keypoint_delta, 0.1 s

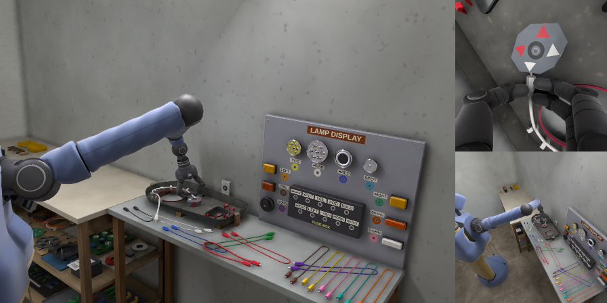R -141 792 1905, 25 96 9, -92 27 -28, 4, tips 0 -15 159, 15 13 160, -15 12 160. Base. Camera 832, 1 28 96, 100 -4 0

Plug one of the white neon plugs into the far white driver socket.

R501500497496501499504499501t500516491i500484490m500486491 B500500500
